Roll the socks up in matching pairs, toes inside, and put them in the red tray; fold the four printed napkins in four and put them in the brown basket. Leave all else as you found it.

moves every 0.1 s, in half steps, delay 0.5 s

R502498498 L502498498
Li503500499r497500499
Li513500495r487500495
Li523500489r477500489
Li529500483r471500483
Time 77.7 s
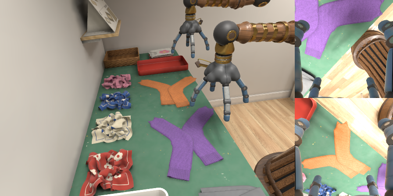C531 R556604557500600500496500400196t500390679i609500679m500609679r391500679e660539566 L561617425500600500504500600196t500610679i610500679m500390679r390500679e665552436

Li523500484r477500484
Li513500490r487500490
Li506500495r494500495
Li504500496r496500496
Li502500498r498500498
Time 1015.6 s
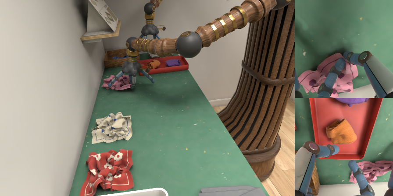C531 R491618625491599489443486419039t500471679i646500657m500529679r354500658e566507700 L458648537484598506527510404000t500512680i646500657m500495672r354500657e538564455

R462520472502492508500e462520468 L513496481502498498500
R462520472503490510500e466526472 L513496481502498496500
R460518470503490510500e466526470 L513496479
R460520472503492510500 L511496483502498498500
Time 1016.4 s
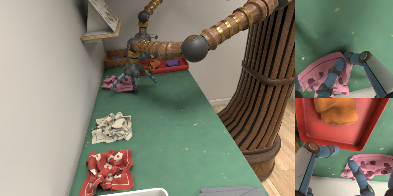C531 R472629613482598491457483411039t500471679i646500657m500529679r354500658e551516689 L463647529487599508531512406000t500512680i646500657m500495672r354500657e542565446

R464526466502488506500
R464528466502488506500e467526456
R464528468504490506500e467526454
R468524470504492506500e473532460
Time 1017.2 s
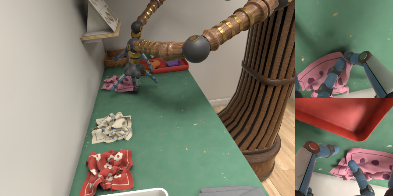C531 R454642600476597492473485405039t500471679i646500657m500529679r354500658e537528674 L464647528488599509532512406000t500512680i646500657m500495672r354500657e542565445

hold
R500498498
hold
L500500500
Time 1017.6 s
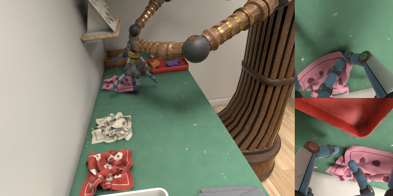C531 R452644598475596492476486404039t500471679i646500657m500529679r354500658e535529671 L464647528488599509532512406000t500512680i646500657m500495672r354500657e542565445

hold
hold
hold
hold
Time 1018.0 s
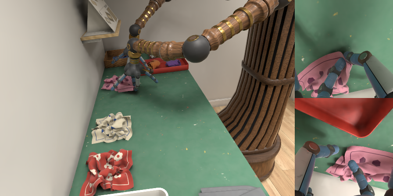C531 R451644598475596492476486404039t500471679i646500657m500529679r354500658e535530671 L464647528488599509532512406000t500512680i646500657m500495672r354500657e542565445

hold
hold
hold
hold
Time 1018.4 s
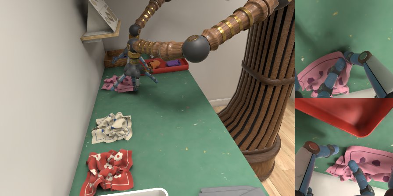C531 R451644598475596492476486404039t500471679i646500657m500529679r354500658e535530671 L463647528488599509532512406000t500512680i646500657m500495672r354500657e542565445

hold
hold
hold
hold
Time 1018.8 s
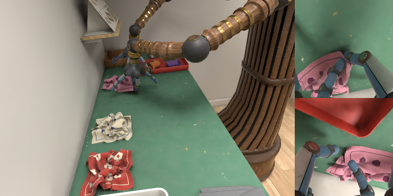C531 R451644598475596492476486404039t500471679i646500657m500529679r354500658e535530671 L463647528488599509532512406000t500512680i646500657m500495672r354500657e542565445

hold
hold
hold
hold
hold
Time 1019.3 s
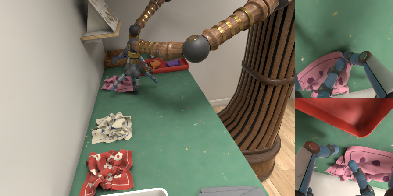C531 R451644598475596492476486404039t500471679i646500657m500529679r354500658e535530671 L463647528488599509532512406000t500512680i646500657m500495672r354500657e542565445

hold
hold
hold
hold
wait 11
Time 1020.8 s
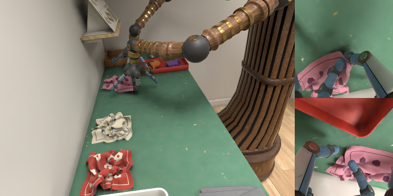C531 R451644598475596492476486404039t500471679i646500657m500529679r354500658e535530671 L463647528488599509532512406000t500512680i646500657m500495672r354500657e542565445

hold
hold
hold
hold
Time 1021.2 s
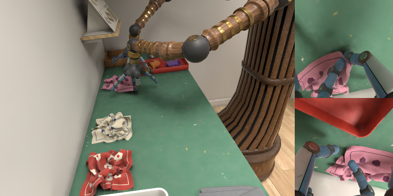C531 R451644598475596492476486404039t500471679i646500657m500529679r354500658e535530671 L463647528488599509532512406000t500512680i646500657m500495672r354500657e542565445

hold
hold
hold
hold
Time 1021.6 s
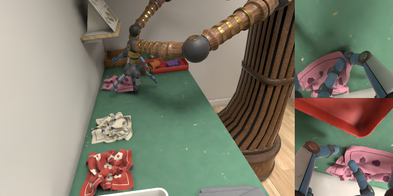C531 R451644598475596492476486404039t500471679i646500657m500529679r354500658e535530671 L463647528488599509532512406000t500512680i646500657m500495672r354500657e542565445

hold
hold
hold
hold
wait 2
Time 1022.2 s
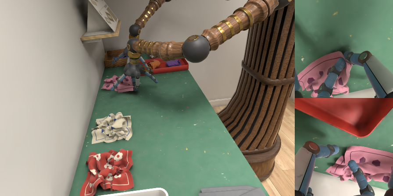C531 R451644598475596492476486404039t500471679i646500657m500529679r354500658e535530671 L463647528488599509532512406000t500512680i646500657m500495672r354500657e542565445

hold
hold
hold
hold
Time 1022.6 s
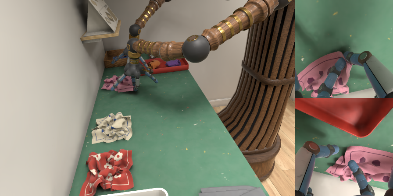C531 R451644598475596492476486404039t500471679i646500657m500529679r354500658e535530671 L463647528488599509532512406000t500512680i646500657m500495672r354500657e542565445

hold
hold
hold
hold
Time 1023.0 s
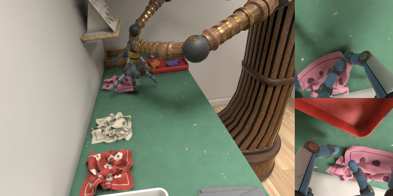C531 R451644598475596492476486404039t500471679i646500657m500529679r354500658e535530671 L463647528488599509532512406000t500512680i646500657m500495672r354500657e542565445

hold
hold
R499506482502506496500
R496514464502512492500
R493518454504514492500
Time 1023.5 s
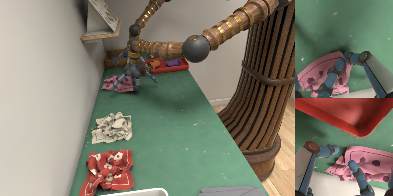C531 R451644598475596492476486404039t500471679i646500657m500529679r354500658e535530671 L463647528488599509532512406000t500512680i646500657m500495672r354500657e542565445

R493518458505516492500
R493516458505516492500e470520434
R496516460503514492500e474520437
R496516474503508492500
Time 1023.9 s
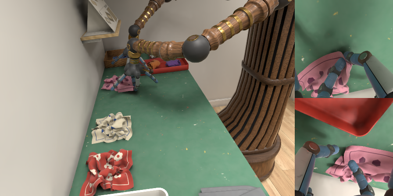C531 R451645594478597493471487405039t500471679i646500657m500529679r354500658e533532667 L464647528488599509532512406000t500512680i646500657m500495672r354500657e542565445

R496516492503504492500
R496514498504502494500
R496514500504500494500
R498514498504502494500
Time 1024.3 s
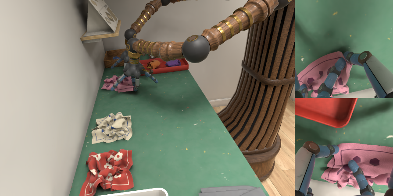C531 R449650585484599499460492409039t500471679i646500657m500529679r354500658e527535654 L463647528488599509532512406000t500512680i646500657m500495672r354500657e542565445

R498512498504502494500
R500506500504500496500
R500504500
Rt500500501 L502498500
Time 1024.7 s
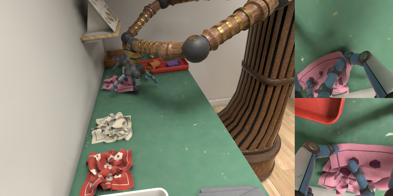C531 R448654584490600501458497409039t500471679i646500657m500529679r354500658e525539648 L463647528488599509532512406000t500512680i646500657m500495672r354500657e542565445

hold
Rt500504498i497500503m500495498r502500502
Rt500507497i494500505m500489496r508500506
Ri492500506m500490496
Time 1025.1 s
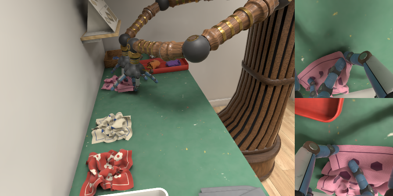C531 R447655584494600504457500410038t500471678i646500657m500529678r354500658e524541645 L464647528488599509532512406000t500512680i646500657m500495672r354500657e542565445

Rt500504499i492500506m500495498r508500506
Rt500500501i492500506m500501501r508500506
Ri492500505m500503502r508500505
Rt500510501i494500504r506500504
hold
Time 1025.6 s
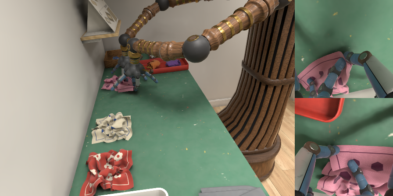C531 R447655585494600504457501410027t500475677i642500661m500522676r359500662e524541644 L463647528488599509532512406000t500512680i646500657m500495672r354500657e542565445

Rt500511500
Rt500511498
Rt500512497
Rt500513496
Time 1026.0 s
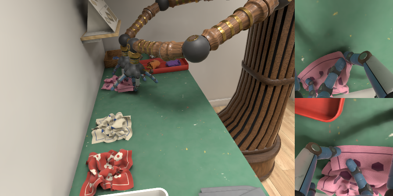C531 R447655585494600504457501410025t500477677i632500668m500521676r369500668e524541645 L464647528488599509532512406000t500512680i646500657m500495672r354500657e542565445

Rt500513495
Rt500503500
Rt500494503
Rt500491504
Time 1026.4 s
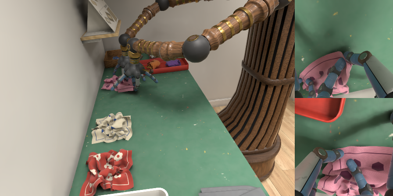C531 R447655585494600504457501410012t500491677i630500669m500522676r370500669e524541644 L463647528488599509532512406000t500512680i646500657m500495672r354500657e542565445

Rt500493503
Rt500492503
Rt500489504
Rt500486504
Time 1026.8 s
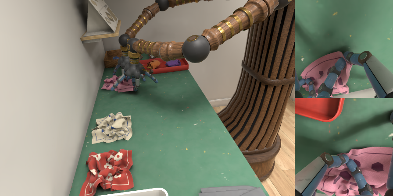C531 R447656584494600504457500410000t500502674i630500669m500521676r370500669e524541645 L463647528488599509532512406000t500512680i646500657m500495672r354500657e542565445

Rt500486505
Rt500489505
Rt500495505
Rt500505501
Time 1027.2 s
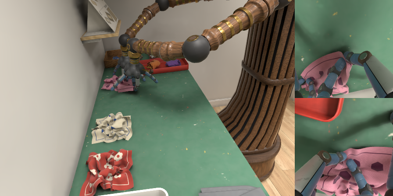C531 R447655584494600503457500410009t500494676i630500669m500522676r370500669e524541645 L463647528488599509532512406000t500512680i646500657m500495672r354500657e542565445

Rt500510498
Rt500510497
Rt500509496
Rt500503498
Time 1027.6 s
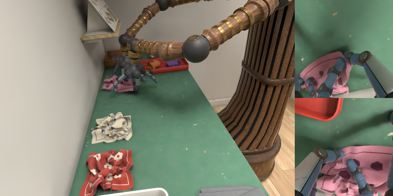C531 R447655584493600503457500410014t500488678i630500669m500522676r370500669e524541645 L464647528488599509532512406000t500512680i646500657m500495672r354500657e542565445

Rt500494501
hold
hold
Rt500493503
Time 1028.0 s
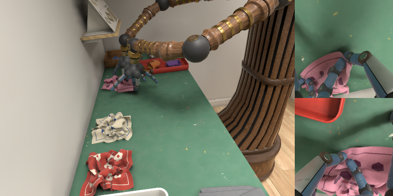C531 R447655585494600504457501410003t500499676i630500669m500522676r370500669e524541645 L463647528488599509532512406000t500512680i646500657m500495672r354500657e542565445

Rt500491504
Rt500489506
Rt500489506
Rt500490506
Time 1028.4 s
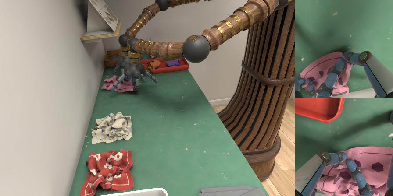C531 R447656584494600503457500410007t500495676i630500669m500521676r370500669e524541645 L464647528488599509532512406000t500512680i646500657m500495672r354500657e542565445

Rt500493504i505500496m500494500r495500496
Rt500501500i506500494m500490497r494500495
Rt500508495i507500494m500489496r494500494
Rt500512491i507500494m500488494r493500494
Rt500513490m500488495
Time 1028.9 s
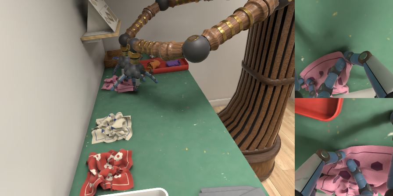C531 R447655584493600503457500410011t500491678i630500669m500522676r370500669e524541645 L464647528488599509532512406000t500512680i646500657m500495672r354500657e542565445

Rt500503498m500489495
Rt500501500m500488494
Rt500501500m500487492
Rt500501499m500487492
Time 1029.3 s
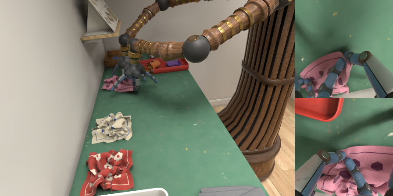C531 R447655584494600504457500410000t500496676i636500664m500513674r365500664e524541645 L463647528488599509532512406000t500512680i646500657m500495672r354500657e542565445

Rm500487492
Rt500502499m500487492
Rm500487492
hold
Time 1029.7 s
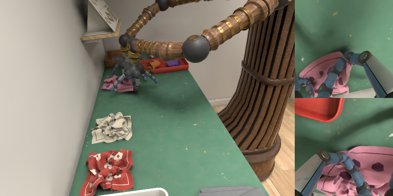C531 R447656584494600504457500410000t500495676i640500661m500510674r360500661e524541645 L463647528488599509532512406000t500512680i646500657m500495672r354500657e542565445

Rm500486491
R510494499498500502500 L506498498500498500500
R520488497496500506500 L512496495
R524482497497500508500m500486491e505484522 L514494493500498500500
R526480494497500508500e505480520 L514494493502496500500
R524480495497500508500m500486490e507484522 L514494493
R526482494496500506500m500486490e507488520 L513494491500496500500
R518488497496500504500 L510496495
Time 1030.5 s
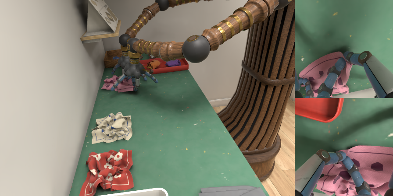C531 R448655584492600503457499410000t500493677i640500661m500508674r360500661e525540648 L464647528488599509532512406000t500512680i646500657m500495672r354500657e543565444

L506498500
R502498500
hold
hold
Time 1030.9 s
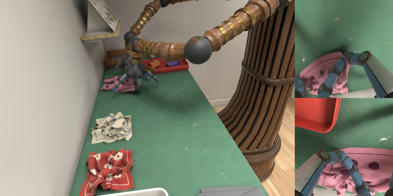C531 R453651583486599500457494410000t500493677i640500661m500507674r360500661e527534654 L467646526488599509535513407000t500512680i646500657m500495672r354500657e544565441

hold
hold
L502496500
hold
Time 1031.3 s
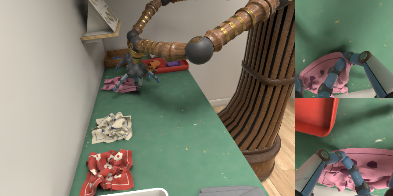C531 R455650583485599499457492410000t500493677i640500661m500507674r360500661e527534655 L467646526488599509535513407000t500512680i646500657m500495672r354500657e544565441

hold
hold
hold
hold
hold
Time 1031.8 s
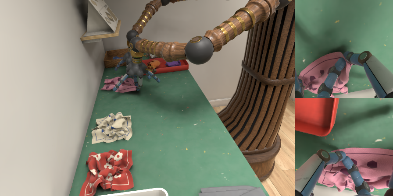C531 R455650583485599499457492410000t500493677i640500661m500507674r360500661e527534655 L467646526488599509535513407000t500512680i646500657m500495672r354500657e544565441

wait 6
Rt500490500m500502503
hold
Rt500489500m500503503
Rt500489500m500504504
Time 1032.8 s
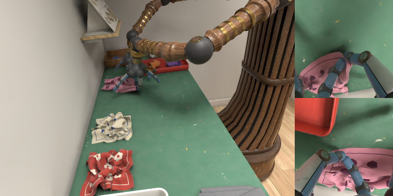C531 R455650583485599499457492410000t500493677i640500661m500507674r360500661e527534655 L467646526488599509535513407000t500512680i646500657m500495672r354500657e544565441

Rt500489500m500503503
Rt500486501
Rt500484502
Rt500486502
hold
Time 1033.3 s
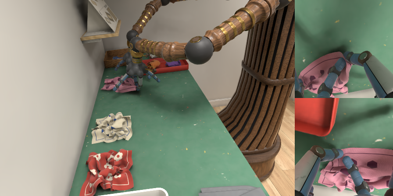C531 R455650583485599499457492410008t500482677i640500661m500509677r360500661e527534655 L467646526488599509535513407000t500512680i646500657m500495672r354500657e544565441

hold
hold
hold
hold
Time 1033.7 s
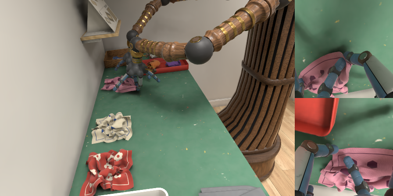C531 R455650583485599499457492410029t500463678i640500661m500512679r360500661e527534655 L467646526488599509535513407000t500512680i646500657m500495672r354500657e544565441

hold
hold
hold
hold
hold
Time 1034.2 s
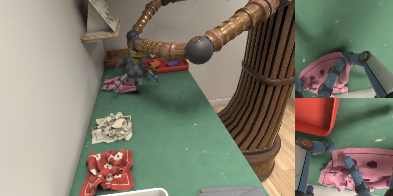C531 R455650583485599499457492410035t500458679i640500661m500512679r360500661e527534655 L467646526488599509535513407000t500512680i646500657m500495672r354500657e544565441

hold
hold
hold
hold
hold
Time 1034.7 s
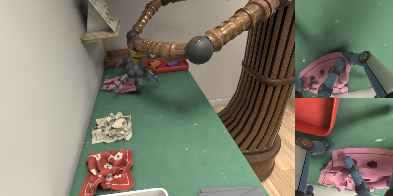C531 R455650583485599499457492410035t500458679i640500661m500512679r360500661e527534655 L467646526488599509535513407000t500512680i646500657m500495672r354500657e544565441

hold
hold
hold
hold
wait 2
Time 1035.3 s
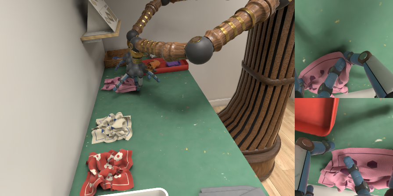C531 R455650583485599499457492410035t500458679i640500661m500512679r360500661e527534655 L467646526488599509535513407000t500512680i646500657m500495672r354500657e544565441

hold
hold
hold
hold
hold
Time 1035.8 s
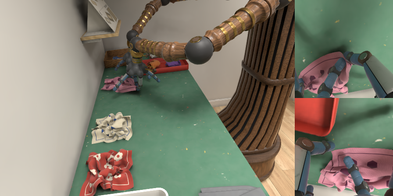C531 R455650583485599499457492410035t500458679i640500661m500512679r360500661e527534655 L467646526488599509535513407000t500512680i646500657m500495672r354500657e544565441

hold
hold
hold
hold
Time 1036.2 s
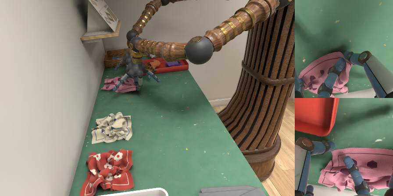C531 R455650583485599499457492410035t500458679i640500661m500512679r360500661e527534655 L467646526488599509535513407000t500512680i646500657m500495672r354500657e544565441

hold
hold
hold
hold
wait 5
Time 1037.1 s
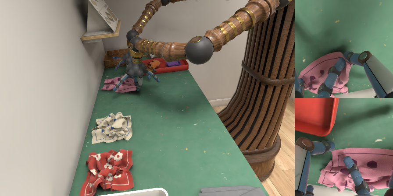C531 R455650583485599499457492410035t500458679i640500661m500512679r360500661e527534655 L467646526488599509535513407000t500512680i646500657m500495672r354500657e544565441

hold
hold
hold
hold
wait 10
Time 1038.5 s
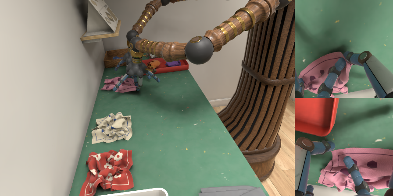C531 R455650583485599499457492410035t500458679i640500661m500512679r360500661e527534655 L467646526488599509535513407000t500512680i646500657m500495672r354500657e544565441

hold
hold
hold
R486502493500500496500
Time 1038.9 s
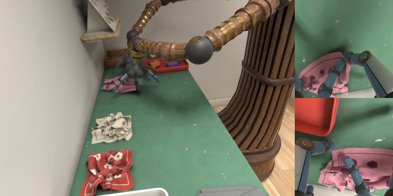C531 R455650583485599499457492410035t500458679i640500661m500512679r360500661e527534655 L467646526488599509535513407000t500512680i646500657m500495672r354500657e544565441

R469504486502500492500
R463506482502498492500
R465506484502500494500
R479510489500500496500 L504498500
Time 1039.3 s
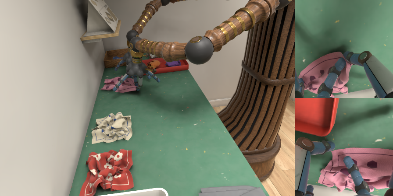C531 R455650583485599499457492410035t500458679i640500661m500512679r360500661e527534655 L467646526488599509535513407000t500512680i646500657m500495672r354500657e544565441

R492510497
R498514502e497512484
R500512500
R500506498
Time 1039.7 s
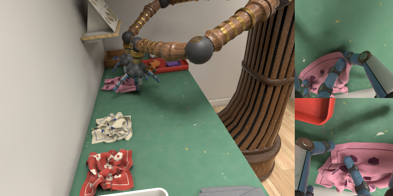C531 R448652580490600499457495410035t500458679i640500661m500512679r360500661e524539646 L467646526488599509535513407000t500512680i646500657m500495672r354500657e544565441

hold
hold
R502506500t500501500
hold
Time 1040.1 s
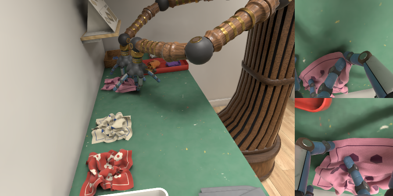C531 R446654579492600499457496410034t500458679i640500661m500512679r360500661e523541643 L468646526488599509535513407000t500512680i646500657m500495672r354500657e544565441

Rt500502499
hold
hold
Rt500509500
